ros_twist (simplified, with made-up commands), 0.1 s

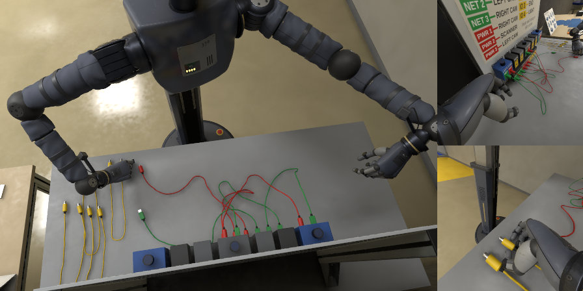R 130 -392 -4, -42 2 -91, 6 100 -1, 13, tips 17 28 106, 18 67 108, 7 44 74, -10 40 66, -22 39 60. L 615 303 295, -39 -25 -88, -53 85 0, 16, tips 15 -25 125, 15 -69 125, 6 -43 74, -10 -40 66, -21 -39 60. Base. Camera 671 -230 1108, -36 20 -91, 47 88 1

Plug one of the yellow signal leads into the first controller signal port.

right_twist: {linear: {x: 0.000, y: 0.000, z: 0.000}, angular: {x: 0.00, y: 0.00, z: 0.00}}
right_gripper: {position: 0.013}
right_thumb: {thumb_x: 0.000, thumb_y: 0.000, thumb_z: 0.000}
right_index: {index_x: 0.000, index_y: 0.000, index_z: 0.000}
right_middle: {middle_x: 0.000, middle_y: 0.000, middle_z: 0.000}
right_ring: {ring_x: 0.000, ring_y: 0.000, ring_z: 0.000}
right_little: {little_x: 0.000, little_y: 0.000, little_z: 0.000}
left_twist: {linear: {x: 0.000, y: 0.000, z: 0.000}, angular: {x: 0.00, y: 0.00, z: 0.00}}
left_gripper: {position: 0.016}
left_thumb: {thumb_x: 0.000, thumb_y: 0.000, thumb_z: 0.000}
left_index: {index_x: 0.000, index_y: 0.000, index_z: 0.000}
left_middle: {middle_x: 0.000, middle_y: 0.000, middle_z: 0.000}
left_ring: {ring_x: 0.000, ring_y: 0.000, ring_z: 0.000}
left_little: {little_x: 0.000, little_y: 0.000, little_z: 0.000}
cmd_vel: {linear: {x: 0.000, y: 0.000}, angular: {z: 0.00}}
